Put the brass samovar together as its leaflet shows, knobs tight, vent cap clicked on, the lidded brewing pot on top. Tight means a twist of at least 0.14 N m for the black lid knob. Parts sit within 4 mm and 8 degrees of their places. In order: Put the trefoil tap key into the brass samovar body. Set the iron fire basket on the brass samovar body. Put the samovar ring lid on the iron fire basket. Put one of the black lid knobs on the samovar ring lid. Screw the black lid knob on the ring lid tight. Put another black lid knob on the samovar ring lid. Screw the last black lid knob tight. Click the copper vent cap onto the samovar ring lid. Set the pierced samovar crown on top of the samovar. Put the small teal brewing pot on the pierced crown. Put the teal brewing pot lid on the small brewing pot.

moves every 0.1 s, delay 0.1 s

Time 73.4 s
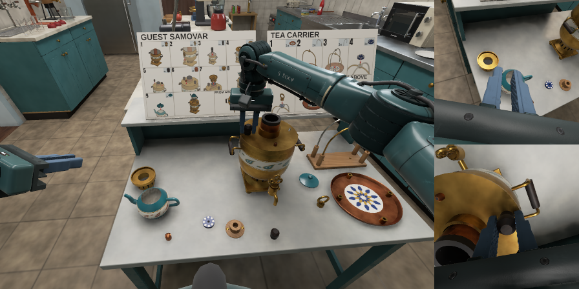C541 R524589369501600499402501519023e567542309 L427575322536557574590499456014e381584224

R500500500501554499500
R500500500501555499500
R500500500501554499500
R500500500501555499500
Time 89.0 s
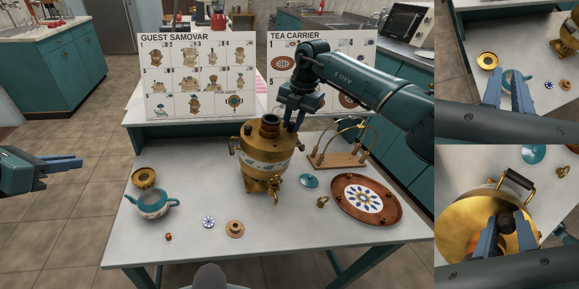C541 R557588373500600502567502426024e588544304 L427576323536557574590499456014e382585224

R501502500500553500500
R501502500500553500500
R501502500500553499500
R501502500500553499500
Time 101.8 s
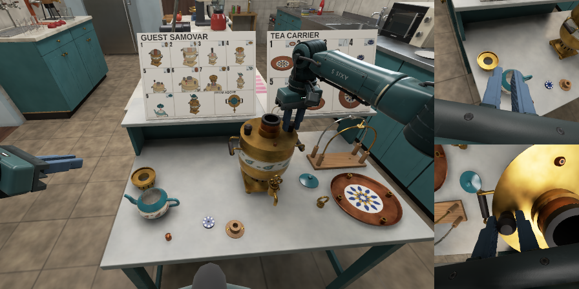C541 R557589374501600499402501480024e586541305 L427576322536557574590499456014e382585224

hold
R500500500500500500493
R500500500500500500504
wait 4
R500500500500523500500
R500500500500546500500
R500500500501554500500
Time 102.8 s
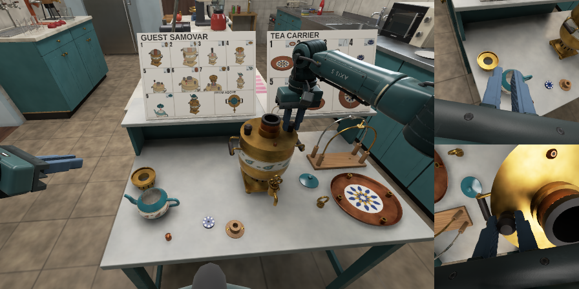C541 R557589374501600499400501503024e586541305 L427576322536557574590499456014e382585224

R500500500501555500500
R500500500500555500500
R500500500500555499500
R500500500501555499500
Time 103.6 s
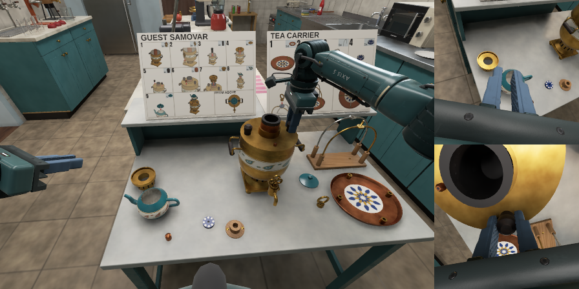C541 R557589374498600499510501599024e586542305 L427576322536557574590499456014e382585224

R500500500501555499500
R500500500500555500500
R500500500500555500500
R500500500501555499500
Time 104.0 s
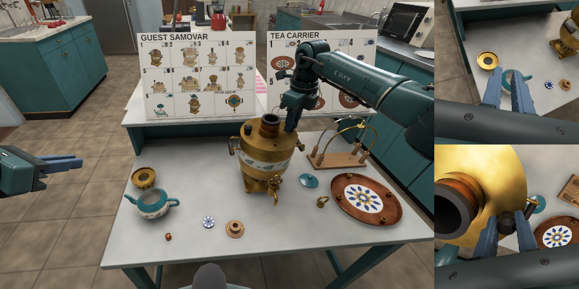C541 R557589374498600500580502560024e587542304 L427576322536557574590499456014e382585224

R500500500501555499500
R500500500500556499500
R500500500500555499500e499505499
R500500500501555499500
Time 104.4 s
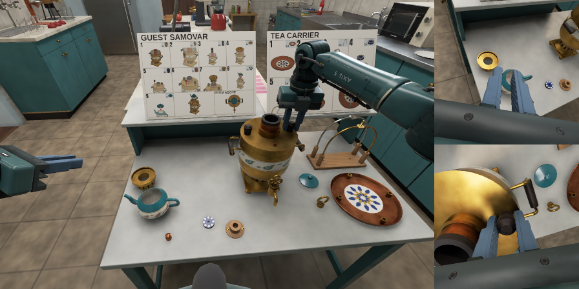C541 R557589374498600501598502482024e588543304 L427576322536557574590499456014e382585224

R500500500501555499500
R500499500500555499500
R500499500500555500500
R500500500500555500500
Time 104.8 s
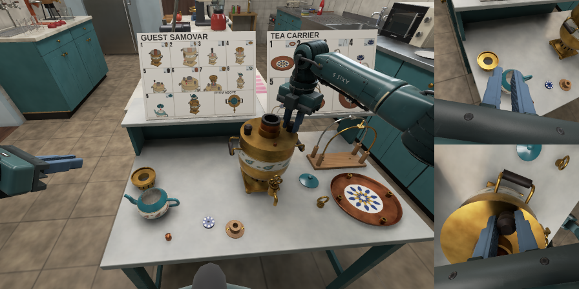C541 R557589374500600501555501416024e587544304 L427576322536557574590499456014e382585224

R500499500500555499500
R500499500501555499500
R500500500501555499500
R500500500501555500500
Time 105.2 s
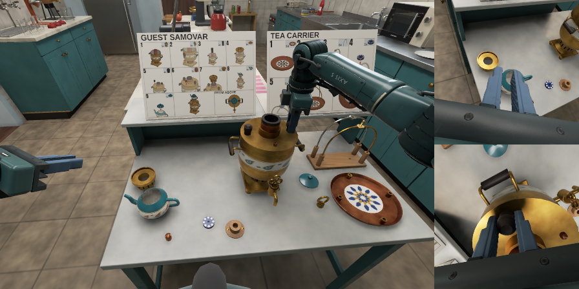C541 R557589374501600501475501403024e586545305 L427576322536557574590499456014e382585224

R500499500501552500510
R500499500500532499506
R500499500500512500500
hold
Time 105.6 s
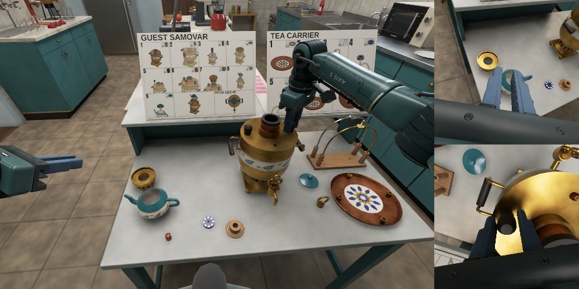C541 R557589374501600499425500433030e585545305 L427576322536557574590499456014e382585224

hold
R500501500
hold
hold
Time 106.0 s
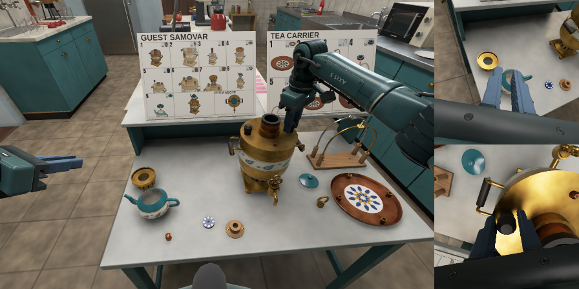C541 R557589374501600500425500434030e586545305 L427576322536557574590499456014e382585224

hold
R500500500500477500500
R500500500500454500500
R500499500500446500500
R500500500500446500500
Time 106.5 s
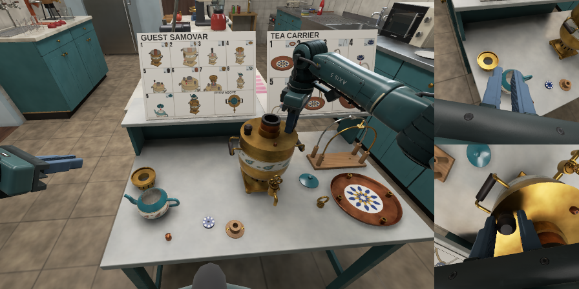C541 R557589374501600500451501413030e586545305 L427576322536557574590499456014e382585224

R500500500499445500500
R500500500499445500500
R500500500500444501500
R500500500500445501500
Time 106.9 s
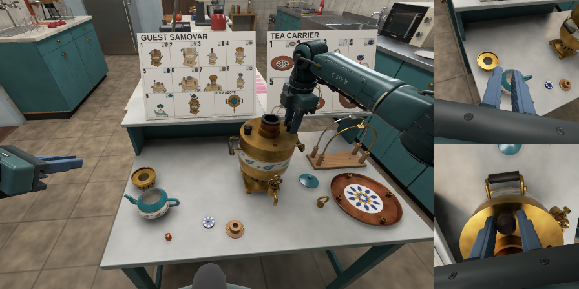C541 R557589374501600501530501405030e587544304 L427576322536557574590499456014e382585224

R500500500499445500500
R499500501499446500500
R499500500500445501500
R500500500500445501500
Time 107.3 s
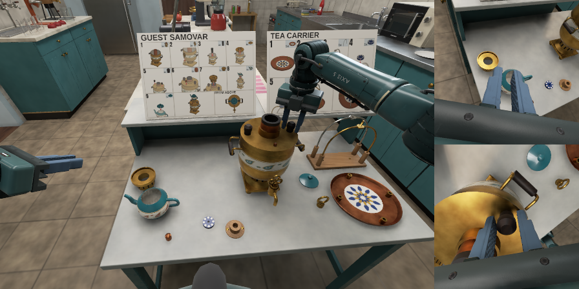C541 R557589374499600501590501457030e587544304 L427576322536557574590499456014e382585224

R501500500500446500500
R499500500500445500500
R500500500499445500500
R500500500499445500500
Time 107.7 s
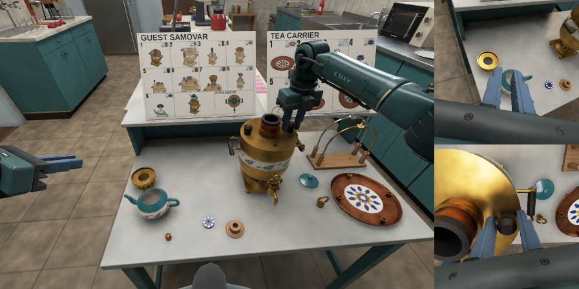C541 R557589374498600501593501537030e588543304 L427576322536557574590499456014e382585224

R500500500499445501500
R500500500499444501500
R500499500500445501500
R500499500500445501500
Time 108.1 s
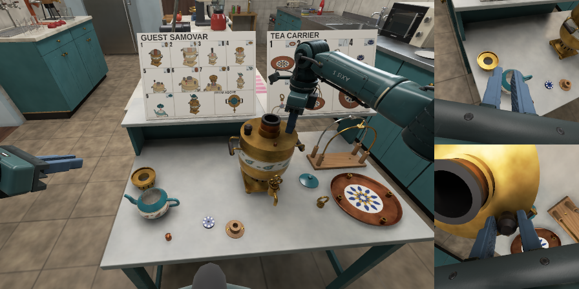C541 R557589374498600499536502593030e586542305 L427576322536557574590499456014e382585224

R501500500500445500500
R501500500500445500500
R500500500499445500500
R500500500499445500500
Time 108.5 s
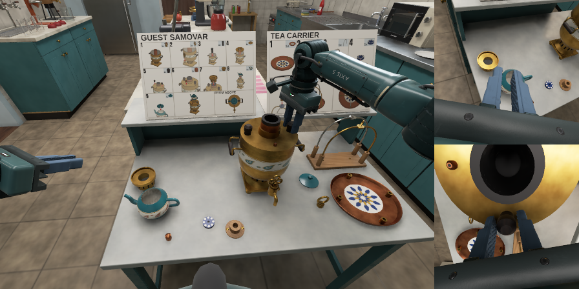C541 R557589374499600499456501590030e586542305 L427576322536557574590499456014e382585224

R500500500499445501500
R500500500500445501500
R500500500500445500500
R500500500499449500500
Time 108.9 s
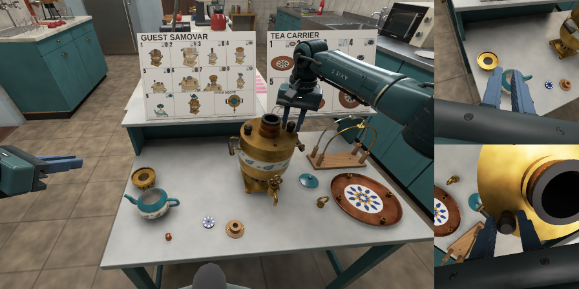C541 R557589374500600499404500529030e586541305 L427576322536557574590499456014e382585224

R500500500499468500500
hold
hold
R500500500500500500489
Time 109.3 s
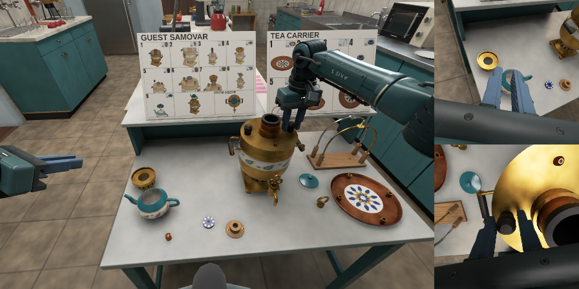C541 R557589374501600499402501480030e586541305 L427576322536557574590499456014e382585224

hold
hold
hold
hold
R500500500500500500493
R500500500500500500504
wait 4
R500500500500523500500
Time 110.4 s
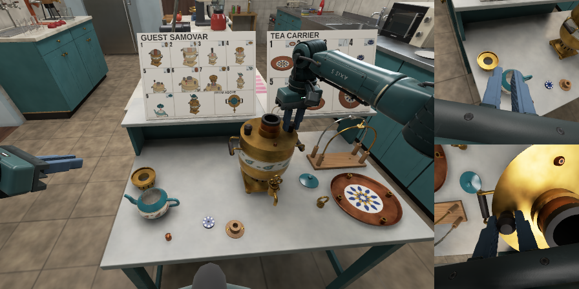C541 R557589374501600499402501480024e586541305 L427576322536557574590499456014e382585224

R500500500501546500500
R500500500501555499500
R500500500501554499500
R500500500500555499500
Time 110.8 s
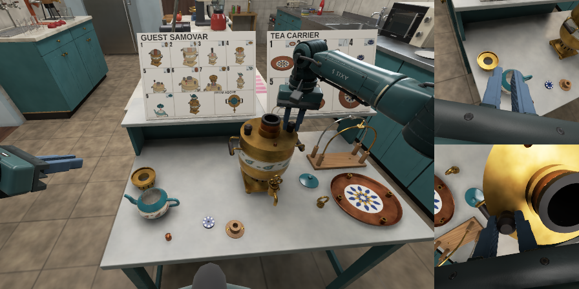C541 R557589374500600499406501533024e586541305 L427576322536557574590499456014e382585224

R500500499500555500500
R500500499500555499500
R499500500500555499500
R499500500501555499500
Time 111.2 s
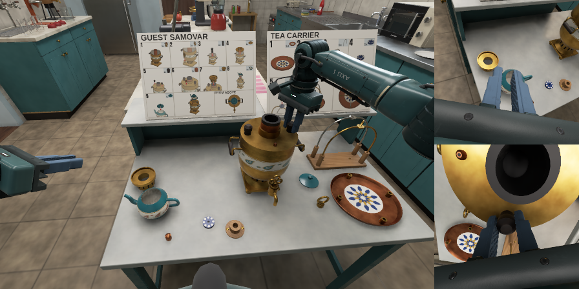C541 R557589373499600498460501591024e586542305 L427576322536557574590499456014e382585224

R500500500501555499500
R500500500501556500500
R500500501501556500500
R500500501500555499500
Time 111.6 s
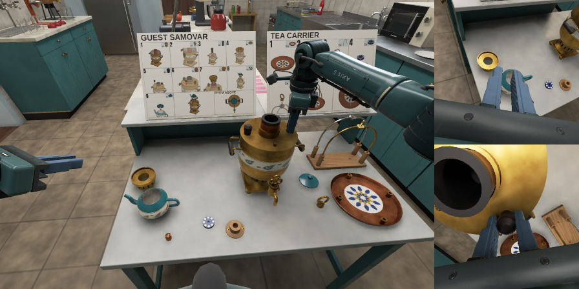C541 R557589373498600499540501592024e587542304 L427576322536557574590499456014e382585224

R500500501500555499500
R500500500501554499500
R500500500501554499500
R500500500501555499500
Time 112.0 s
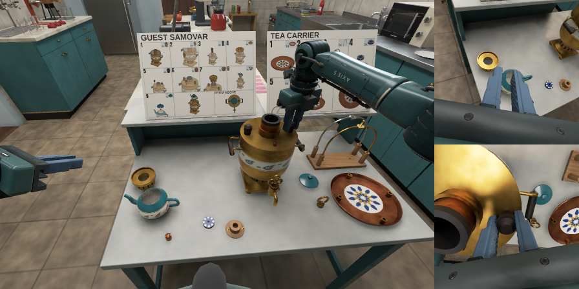C541 R557589374498600500594502533024e587543304 L427576322536557574590499456014e382585224

R500500500501555499500
R500500500501555499500
R500500500500555500500
R500500500500554500500
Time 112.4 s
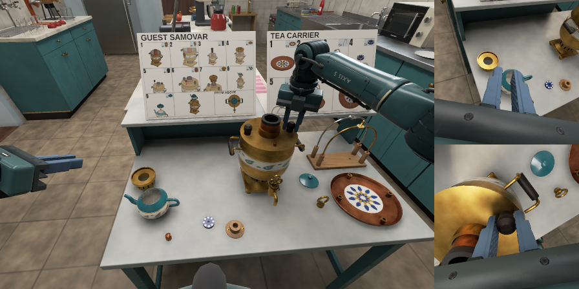C541 R557589374499600502588501453024e588543304 L427576322536557574590499456014e382585224

R500500500500555499500
R501500500500556499500
R501500500501555499500
R501500500501555499500
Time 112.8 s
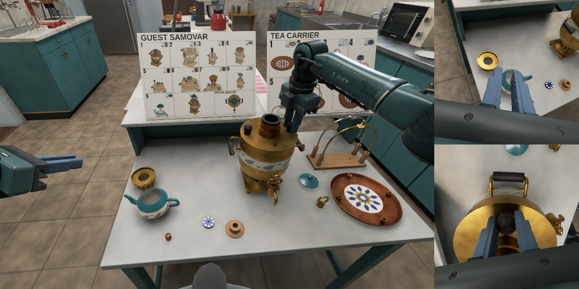C541 R557589374500600501526501403024e587544304 L427576322536557574590499456014e382585224

R500500500501555500500
R500500500501555500500
R500500500500552499510
R500500500500532499506
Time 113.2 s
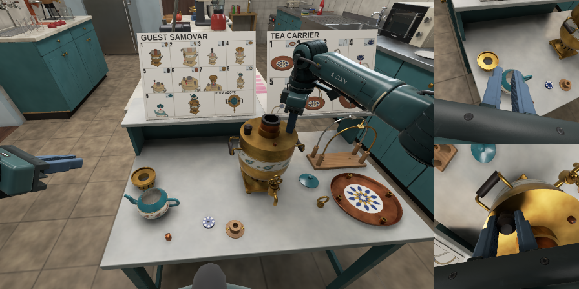C541 R557589374501600500447500415024e586545305 L427576322536557574590499456014e382585224

R500500500501512500500
hold
hold
hold
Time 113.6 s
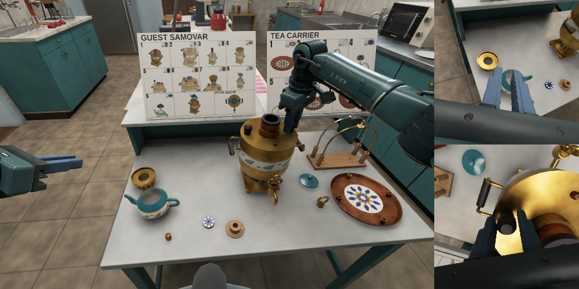C541 R557589374501600500424501434030e586545305 L427576322536557574590499456014e382585224

R500500500499478500500
R500500500499456500500
R500500500500447500500
R500500500500447500500
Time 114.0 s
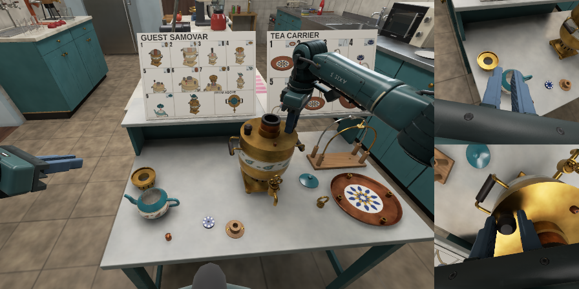C541 R557589373501600500449500414030e586544305 L427576322536557574590499456014e382585224

R500500501500448501500
R500499501499448501500
R500500500499447500500
R500500500500448500500
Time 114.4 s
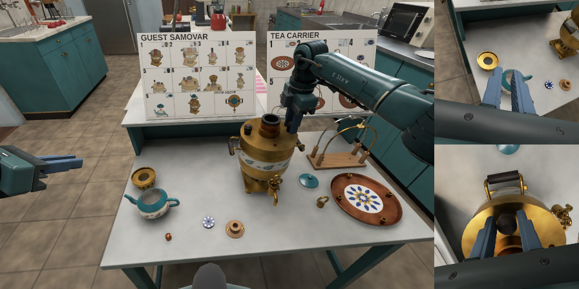C541 R557589374500600501525501403030e587544304 L427576322536557574590499456014e382585224

R500500500500448500500
R500500500500448501500
R499500500499447501500
R500500500499447500500
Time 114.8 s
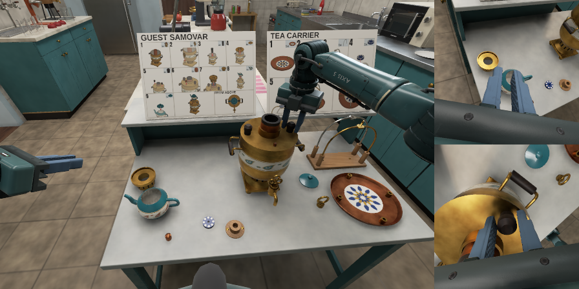C541 R557589374499600501586501449030e588543304 L427576322536557574590499456014e382585224

R500500500500447500500
R500500500500447501500
R500500500500448501500
R500500500500448500500
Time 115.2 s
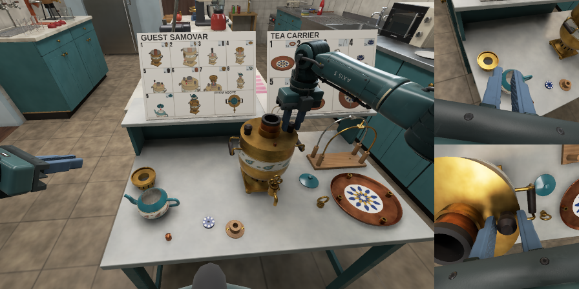C541 R557589374498600501597501525030e588543304 L427576322536557574590499456014e382585224

R500500499499447500500
R500500499499447500500
R500500500500448501500
R500500500500447501500
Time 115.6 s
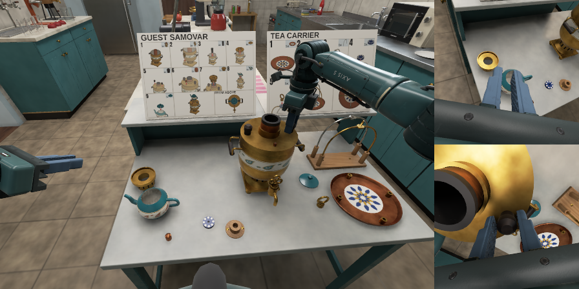C541 R557589373498600499551501586030e587542305 L427576322536557574590499456014e382585224

R501500500499447500500
R500500500499448500500
R500500500500447500500
R500500500500447501500
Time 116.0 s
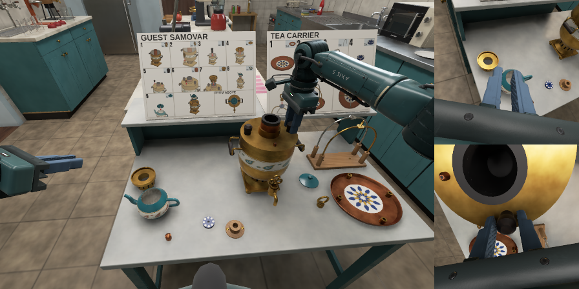C541 R557589373499600498475501597030e586542305 L427576322536557574590499456014e382585224

R500500500499447501500
R500500500499447500500
R500500500500447500500
R500500500500452500500
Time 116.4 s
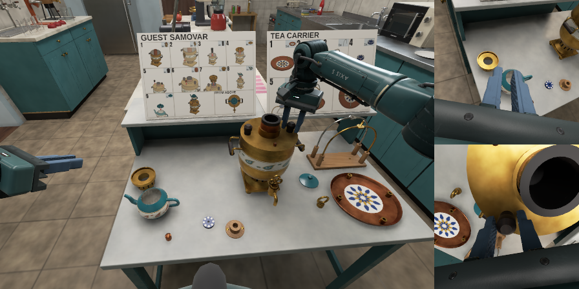C541 R557589373500600498413501550030e586541305 L427576322536557574590499456014e382585224

R501500500500469500500
R500500500500489500500
hold
R500500500500500500483
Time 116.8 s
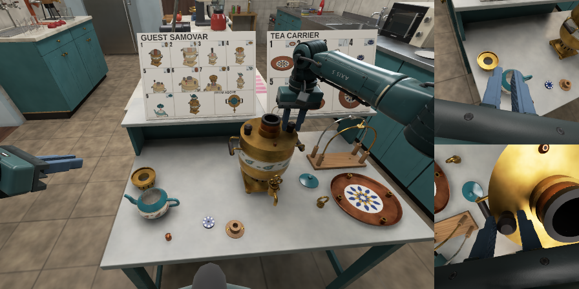C541 R557589373501600499400501505030e586541305 L427576322536557574590499456014e382585224

hold
hold
hold
hold
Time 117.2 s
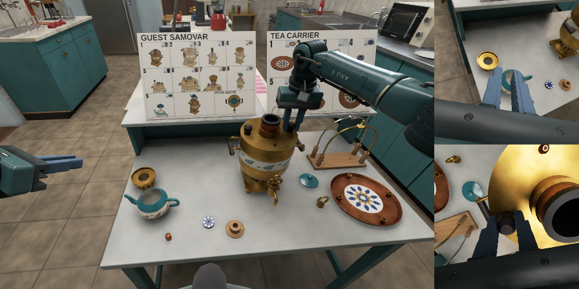C541 R557589373501600499400501505024e586541305 L427576322536557574590499456014e382585224

hold
R500500500500521500500
R500500500500543500500
R500500500500551500500
R500500500500551500500
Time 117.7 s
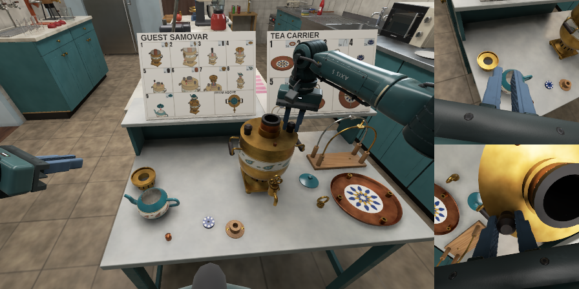C541 R557589373500600498410501544024e586541305 L427576322536557574590499456014e382585224

R500500500500551499500
R500500500501551499500
R500500500501551499500
R500500500500551499500
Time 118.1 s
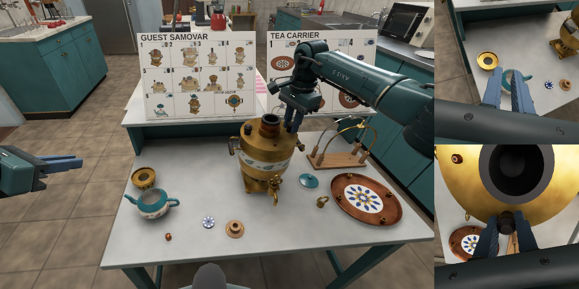C541 R557589373499600499466501594024e586542305 L427576322536557574590499456014e382585224

R500500500500551500500
R500500500501551500500
R500500500500552499500
R500500500500551499500
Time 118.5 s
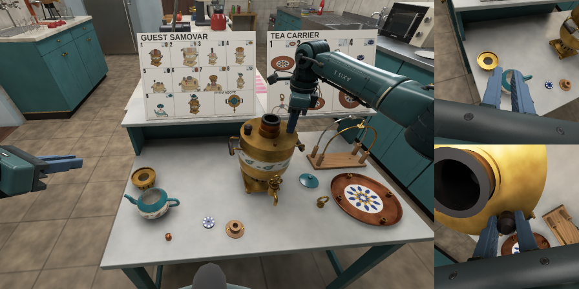C541 R557589373498600499540501591023e587542304 L427576322536557574590499456014e382585224

R500500500501551499500
R500500500501551499500
R500500500501551499500
R500500501500551500500
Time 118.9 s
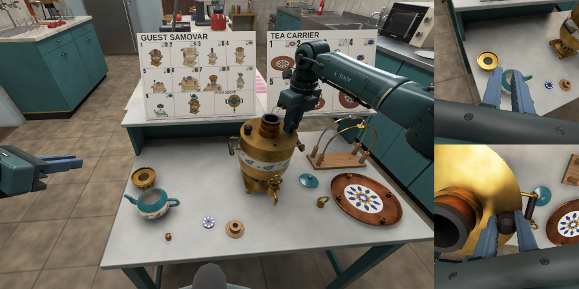C541 R557589373498600500592501538023e588542304 L427576322536557574590499456014e382585224

R500500501500552500500
R500500500501551499500
R500500500501551499500
R500500500500551499500
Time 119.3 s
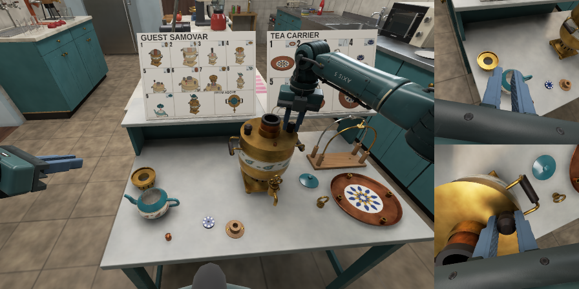C541 R557589374499600501593502463023e588543304 L427576322536557574590499456014e382585224

R500500500500551499500e496505502
R500499500500551499500
R500499500500551499500
R500500500500548499500
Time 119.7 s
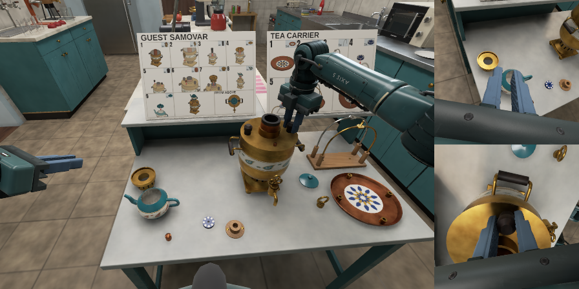C541 R557589374500600501541501409023e587545304 L427576322536557574590499456014e382585224

R500500500500530500500
R500499500500511500500
hold
hold
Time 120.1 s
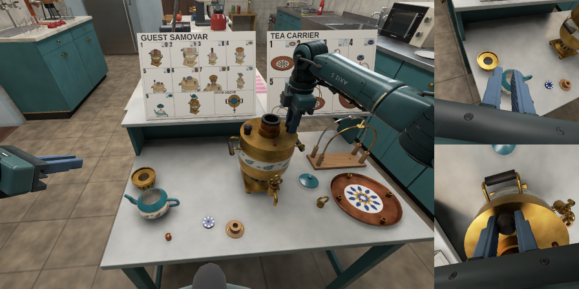C541 R557589374500600501507501400023e587545305 L427576322536557574590499456014e382585224

R500499500500507500500
R500499500500514500500
R500499500501517499500
R500500500501516499500
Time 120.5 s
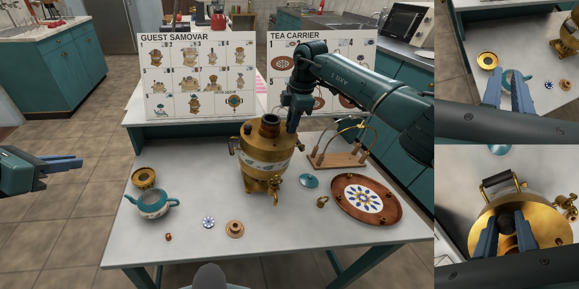C541 R557589374501600501494501400024e587545305 L427576322536557574590499456014e382585224

R500500501500510500500
hold
hold
R500499501500501500510
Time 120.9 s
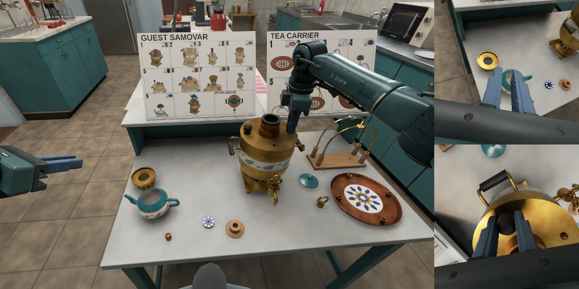C541 R557589373501600500482501402023e586545305 L427576323536557574590499456014e382585224

hold
hold
hold
R500501500500496500500
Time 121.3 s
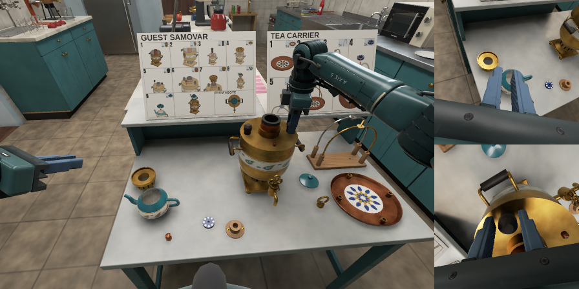C541 R557589374501600500481501402033e586545305 L427576322536557574590499456014e382585224

R500501500500478500500
R500500500500458501500
R500499500500448501500
R500500500500446500500
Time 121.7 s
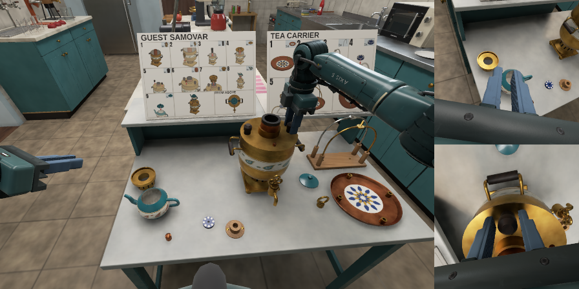C541 R557589374500600501524501403033e587545304 L427576322536557574590499456014e382585224

R500500500499446500500
R499500500499446500500
R499500500500446501500
R500500500500446501500
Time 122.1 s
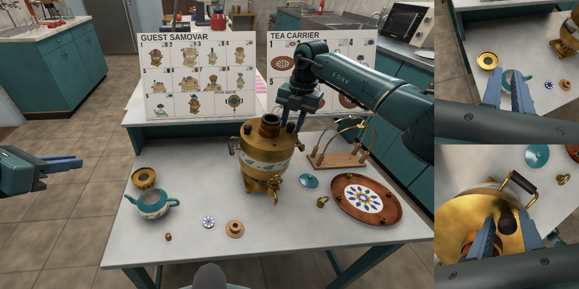C541 R557589374499600501587501450033e587544304 L427576322536557574590499456014e382585224

R501500500500447500500
R500500500500450500500
R499500500499468500500
hold
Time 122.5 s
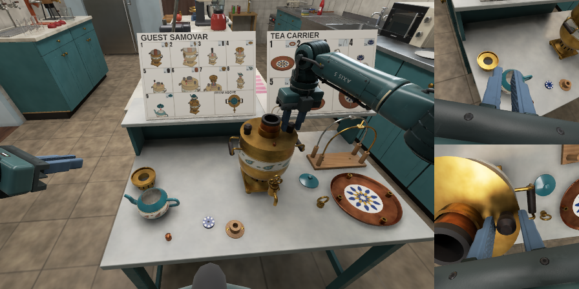C541 R557589374499600501598501522033e588543304 L427576322536557574590499456014e382585224

hold
hold
R501486500 L508518501503502498500
R501472500 L515536501506504497540
